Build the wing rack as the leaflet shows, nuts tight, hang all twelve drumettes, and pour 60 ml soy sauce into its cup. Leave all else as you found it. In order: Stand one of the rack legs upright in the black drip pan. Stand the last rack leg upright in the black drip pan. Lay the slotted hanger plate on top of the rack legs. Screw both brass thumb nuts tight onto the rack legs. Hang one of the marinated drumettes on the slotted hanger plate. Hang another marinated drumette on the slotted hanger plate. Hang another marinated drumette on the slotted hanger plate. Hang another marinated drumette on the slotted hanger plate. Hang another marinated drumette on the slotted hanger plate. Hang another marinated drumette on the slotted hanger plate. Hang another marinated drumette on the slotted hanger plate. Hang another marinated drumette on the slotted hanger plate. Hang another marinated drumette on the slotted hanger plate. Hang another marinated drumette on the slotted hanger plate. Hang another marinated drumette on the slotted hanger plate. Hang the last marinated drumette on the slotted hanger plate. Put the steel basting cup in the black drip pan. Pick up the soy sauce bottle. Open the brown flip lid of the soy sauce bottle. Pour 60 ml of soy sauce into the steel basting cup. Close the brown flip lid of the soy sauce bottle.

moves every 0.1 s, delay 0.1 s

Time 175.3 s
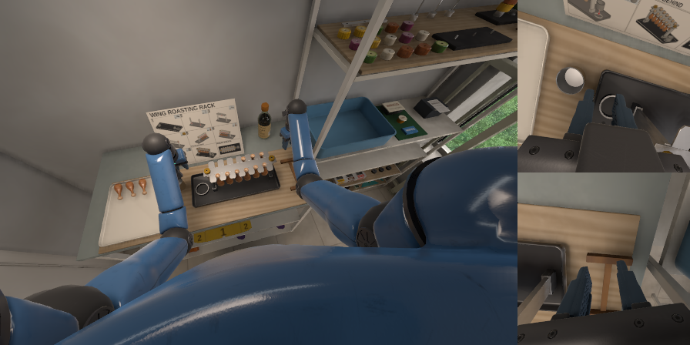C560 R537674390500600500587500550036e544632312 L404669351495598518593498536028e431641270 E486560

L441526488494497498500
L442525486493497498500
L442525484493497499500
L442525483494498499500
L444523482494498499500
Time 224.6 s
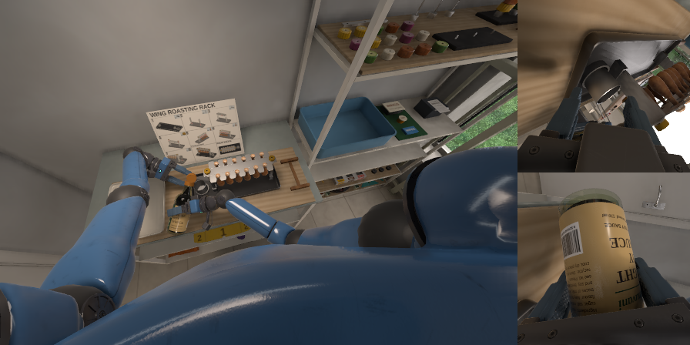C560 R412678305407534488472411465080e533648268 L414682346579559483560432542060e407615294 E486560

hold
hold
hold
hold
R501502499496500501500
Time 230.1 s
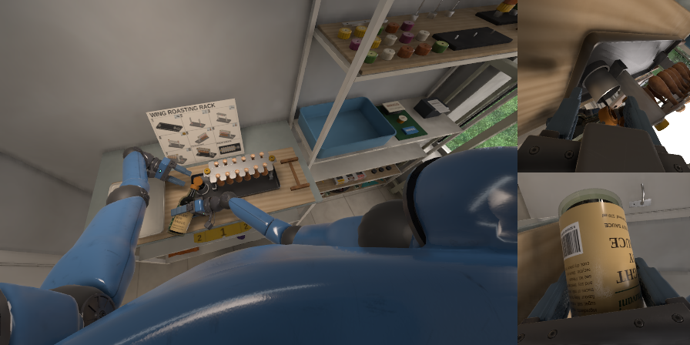C560 R412685304405524481478403488080e530647271 L414682346579559483560432542060e407615294 E486560

hold
hold
hold
R500497500502500499500
R501492501508500498500
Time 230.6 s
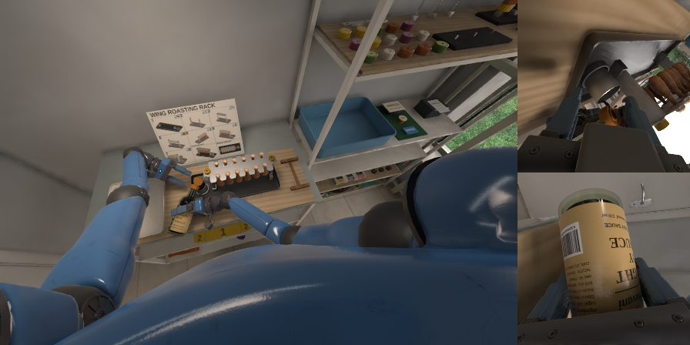C560 R412685305405525481478403487080e530647271 L414682346579559483560432542060e407615294 E486560

R502486501514500496500
R501484500514500496500
R500485500511500498500
R501491499506500499500
hold
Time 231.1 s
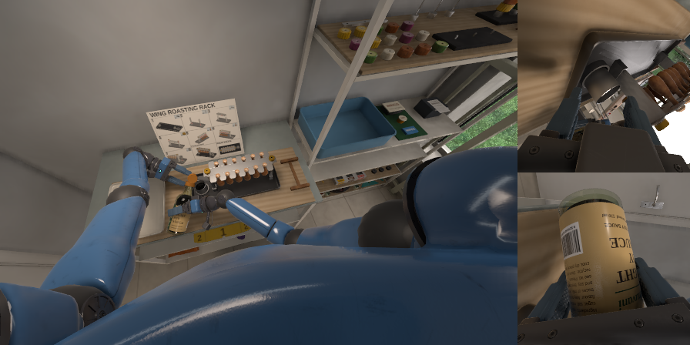C560 R412679305407534487472410467080e533648269 L414682347579559483560432542060e407615294 E486560

hold
hold
hold
hold
hold
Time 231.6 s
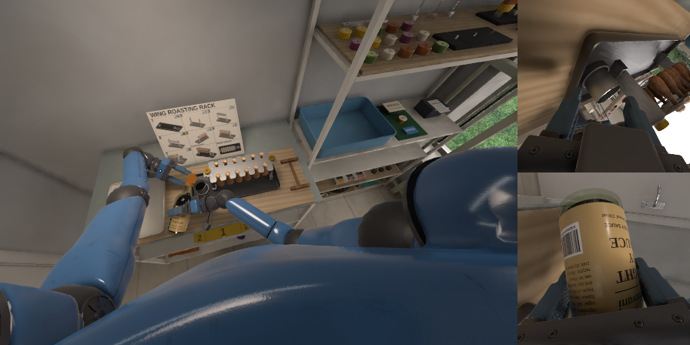C560 R412679305407534487472410467080e533648269 L414682347579559483560432542060e407615294 E486560

hold
hold
hold
hold
hold
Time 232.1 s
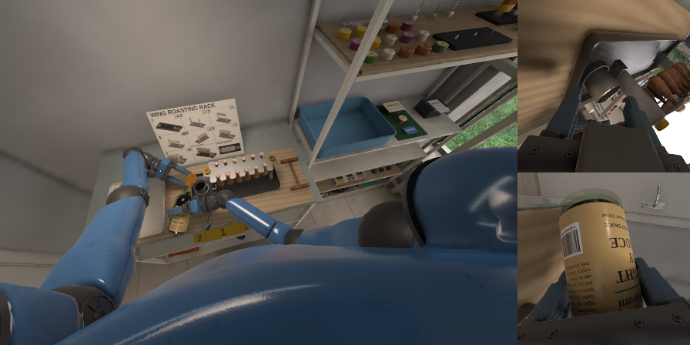C560 R412679305407534487472410467080e533648269 L414682346579559483560432542060e407615294 E486560

hold
hold
hold
hold
hold
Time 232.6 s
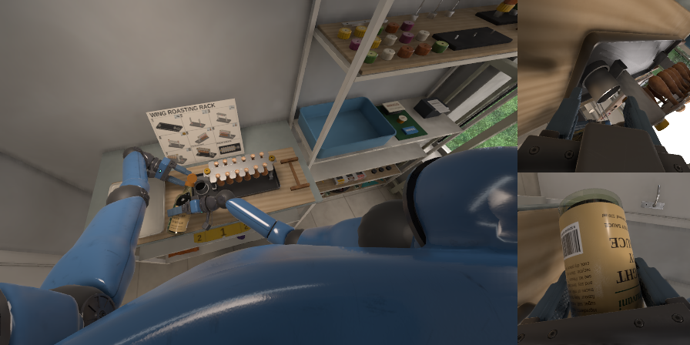C560 R412679305407534487472410467080e533648269 L414682346579559483560432542060e407615294 E486560

hold
hold
hold
R501494500504500499500
R502487501507500498500
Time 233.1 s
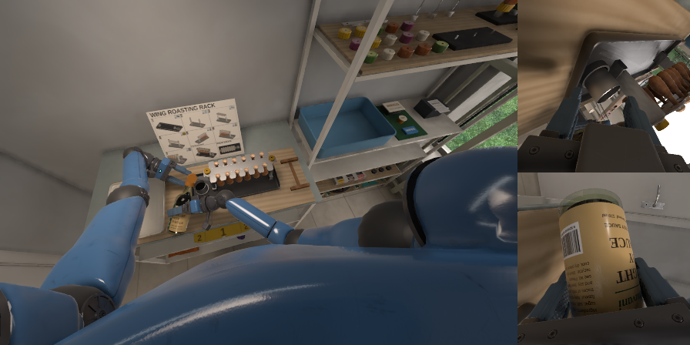C560 R412678305407535489471412464080e533648268 L414682346579559483560432542060e407615294 E486560

R509473510508500498500
R517461521508500498500
R522453529508500498500
R525451533509500498500
R527452536510500498500
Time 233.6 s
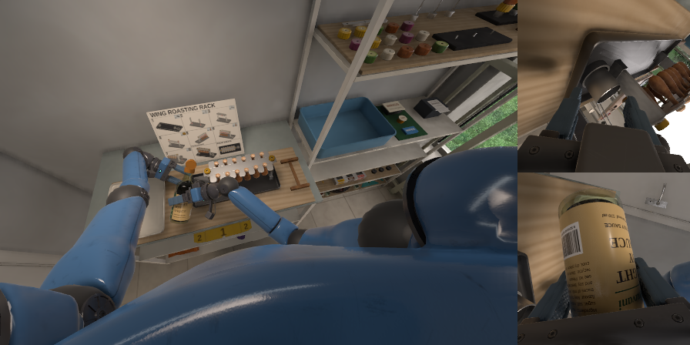C560 R422656319409541494467420449080e535648270 L414682346579559483560432542060e407615294 E486560

R528455538511500498500
R529458541512500498500
R531461544513500497500
R533467546514500496500
R535473549515500496500 L502498501501500500460
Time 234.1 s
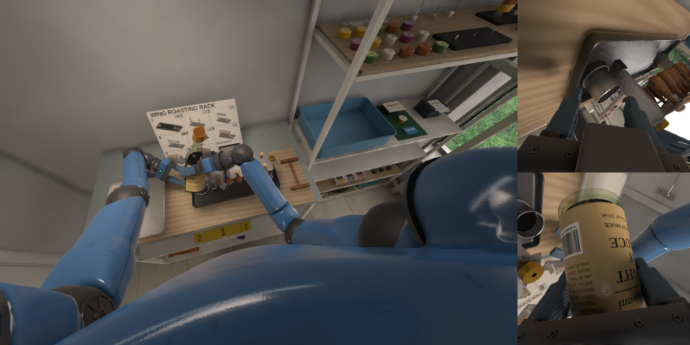C560 R439637342412547505463437432080e532646280 L414682347579559483560432542060e407615294 E486560

R536480552516500496500 L510491512507502500460
R537486553516500496500 L520482524514505499460
R537495554516500496500 L530473533522508499500
R538502555517500496500 L538466538529510498500
R537509553516500496500 L543462537533511498460
